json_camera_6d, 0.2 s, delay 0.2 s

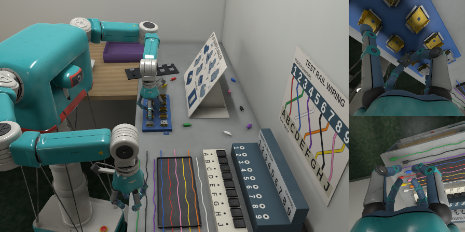R -122 236 879, -2 81 58, 83 -31 46, 33, tips 0 -23 123, 22 0 123, 0 23 123, -23 0 123. L -111 -31 1459, -2 82 58, 100 -2 5, 23, tips 0 19 111, 83 0 119, 0 -18 111, -80 0 120. Base. Camera 870, 2 -81 -58
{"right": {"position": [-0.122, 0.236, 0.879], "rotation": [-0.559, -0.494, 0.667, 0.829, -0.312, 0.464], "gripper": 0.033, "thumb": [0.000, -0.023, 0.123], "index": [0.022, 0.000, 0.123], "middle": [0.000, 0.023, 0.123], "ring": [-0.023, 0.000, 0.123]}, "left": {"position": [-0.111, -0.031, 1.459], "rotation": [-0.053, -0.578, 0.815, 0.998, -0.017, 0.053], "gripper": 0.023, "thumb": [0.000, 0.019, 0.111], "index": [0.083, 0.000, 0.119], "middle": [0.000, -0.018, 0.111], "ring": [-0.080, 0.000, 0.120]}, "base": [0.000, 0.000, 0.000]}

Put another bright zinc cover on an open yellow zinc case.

{"right": {"position": [-0.122, 0.235, 0.879], "rotation": [-0.559, -0.494, 0.666, 0.829, -0.313, 0.464], "gripper": 0.033, "thumb": [0.000, -0.023, 0.123], "index": [0.022, 0.000, 0.123], "middle": [0.000, 0.023, 0.123], "ring": [-0.022, 0.000, 0.123]}, "left": {"position": [-0.111, -0.011, 1.445], "rotation": [-0.114, -0.570, 0.814, 0.993, -0.054, 0.101], "gripper": 0.008, "thumb": [0.000, 0.016, 0.109], "index": [0.087, 0.000, 0.116], "middle": [0.000, -0.013, 0.108], "ring": [-0.079, 0.000, 0.120]}, "base": [0.000, 0.000, 0.000]}
